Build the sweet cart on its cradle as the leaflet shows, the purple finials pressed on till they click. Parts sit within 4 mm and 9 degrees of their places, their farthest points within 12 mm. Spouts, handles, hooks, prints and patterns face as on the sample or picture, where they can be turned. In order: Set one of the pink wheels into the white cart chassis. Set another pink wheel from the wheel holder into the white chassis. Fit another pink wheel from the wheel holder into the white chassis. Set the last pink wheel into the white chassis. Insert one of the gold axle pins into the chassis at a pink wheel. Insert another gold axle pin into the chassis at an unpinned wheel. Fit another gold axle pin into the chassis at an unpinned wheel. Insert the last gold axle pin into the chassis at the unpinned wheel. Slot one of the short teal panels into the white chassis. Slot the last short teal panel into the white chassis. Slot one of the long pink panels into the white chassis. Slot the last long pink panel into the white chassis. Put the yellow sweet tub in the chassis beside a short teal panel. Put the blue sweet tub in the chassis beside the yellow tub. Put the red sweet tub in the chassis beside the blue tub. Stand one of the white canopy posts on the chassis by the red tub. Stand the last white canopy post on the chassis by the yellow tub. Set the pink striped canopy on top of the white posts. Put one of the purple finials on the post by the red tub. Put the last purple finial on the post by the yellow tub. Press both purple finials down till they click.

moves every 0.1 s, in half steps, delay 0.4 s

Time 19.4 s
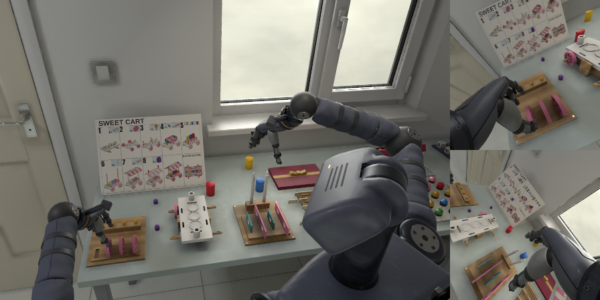C531 R538636476500600500437500577096t515488623i521606624m504606625r487607622l472604602e631614455 L415694442529596506519500402045t515494624i515412626m506456574r490460566l479460559e429652340

L508518502
hold
hold
hold
Lt499495500i500503500
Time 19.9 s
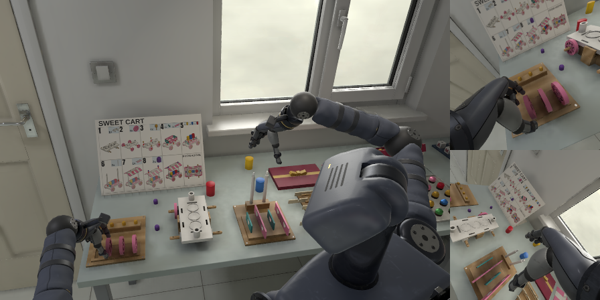C531 R538636476500600500437500577096t515488623i521606624m504606625r487607622l472604602e631614455 L414703440529596505519500402045t515494624i515412626m506456574r490460566l479460559e430656338

L500500500500498500500
Lt500495500i500503500
Lt500496500i500504500
Lt500496500i500504500
Li500504500
L500498500500502500500t500502500i500504500
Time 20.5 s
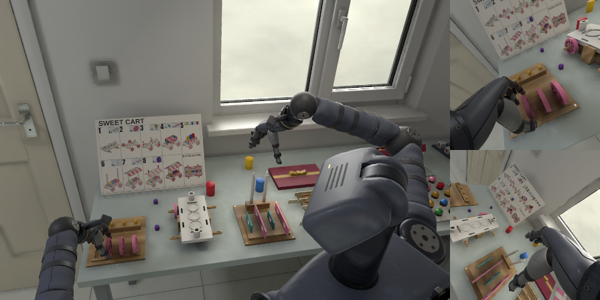C531 R538636476500600500437500577096t515488623i521606624m504606625r487607622l472604602e631614455 L415704440529596505519500402041t515491624i515414626m506456574r490460566l479460559e430656338

L500496500t501500500i500501500
L500482500t501493500i501506500m500500499r500500499l500500499
L500464500t501485499i501511499m500500497r500500497l500500497
L504444500t501483498i502515498
L510432501m500500497r500500497
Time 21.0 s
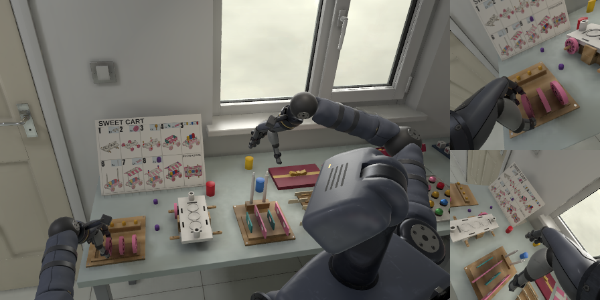C531 R538636476500600500437500577096t515488623i521606624m504606625r487607622l472604602e631614455 L415704440528596505519500402036t515489624i515419626m506456574r490460566l479460559e430656338

L528426506t500483497i501517497m500500497r500500497l501499498e494470498
L549432511t500483498m500500497l501499498e494468502
L573456517m500500497r500500497l501499498
L591486520500502498500m500500497r500500497l500500498
L599512522
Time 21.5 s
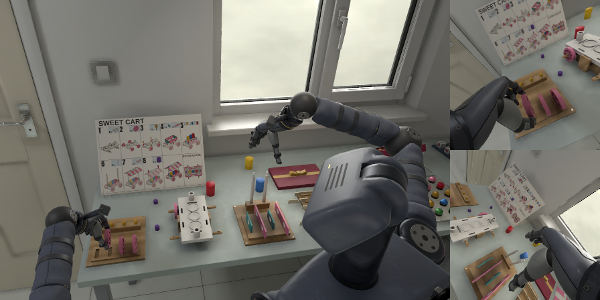C531 R538636476500600500437500577096t515488623i521606624m504606625r487607622l472604602e631614455 L416693440528596505519500402033t515486624i516420626m506456571r490460563l479460557e429652338

L599530522i502516498m500500497r500499497l500500498
L595542522
L585552519
L565560514m500499498r499499499l500499499e509522517
L544560509e507520510
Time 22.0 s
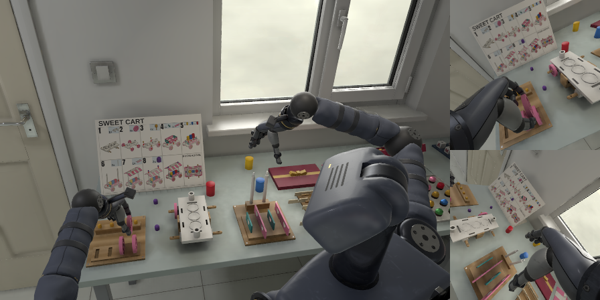C531 R538636476500600500437500577096t515488623i521606624m504606625r487607622l472604602e631613455 L436684444529596505518500402034t515487624i514421625m506456566r491460559l479460554e428649339

L526552506
L516540503r500499499l500500499
L508520501
hold
L500500500
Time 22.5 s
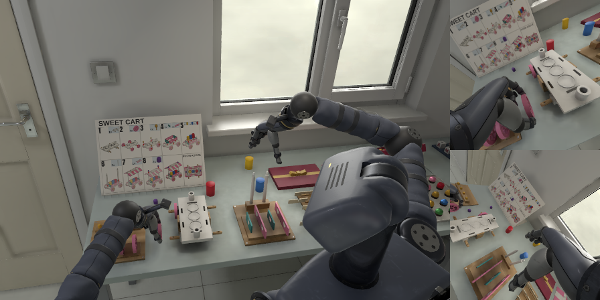C531 R538636476500600500437500577096t515488623i521606624m504606625r487607622l472604602e631613455 L456698449529596505518500402034t515487624i515420625m506455563r490459557l479459552e431655343

hold
hold
L506502500
L510504501500500498500
L510502501
L508500502
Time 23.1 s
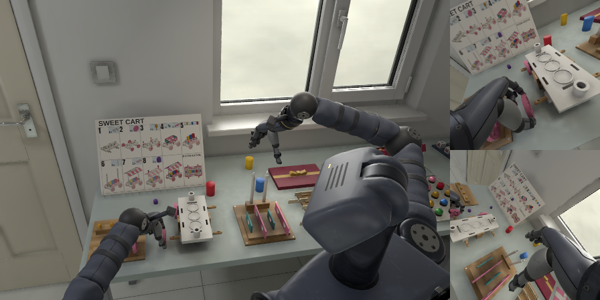C531 R538636476500600500437500577096t515488623i521606624m504606625r487607622l472604602e631613455 L458704449529595505518500402034t515487624i515420625m506455563r490458556l478459551e431657344

L512498503
L518500503
L520500503
L520500503
L518498503
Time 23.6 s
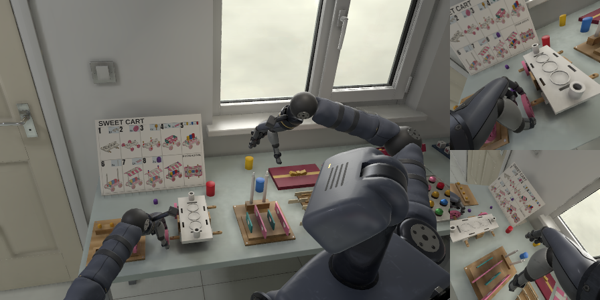C531 R538636476500600500437500577096t515488623i521606624m504606625r487607622l472604602e631613455 L460704450530595505518500402034t515487624i515420625m506455563r490458556l478459551e432658344

L518500503
L518500503
L516500503
L514500501
L512500501
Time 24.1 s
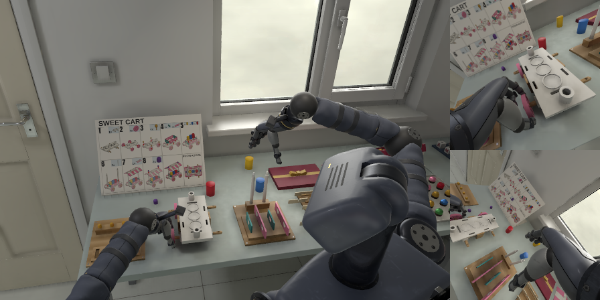C531 R538636476500600500437500577096t515488623i521606624m504606625r487607622l472604602e631613455 L465704451530595505518500402034t515487624i515420625m506455563r490458556l478459551e432658346

L508500501
hold
hold
hold
Lt501491499i501508499
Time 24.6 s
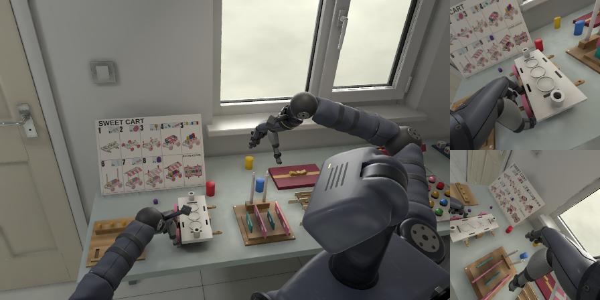C531 R538636476500600500437500577096t515488623i521606624m504606625r487607622l472604602e631613455 L469704451530595505518500402034t514487624i515420625m506455563r490458556l478459551e433659348

Lt501500500i500501500
Lt500502500i500499500
Lt500503500i500497500
Lt500503500i500496500
L500496500t500506500i500493500m500501503r500501502l500501501
L494480500i501492500m500501507r500502506l501503503
L486462499t501503500i501493500m500502507r500500505l501502505
L474456494499500508500m500501507r500501503
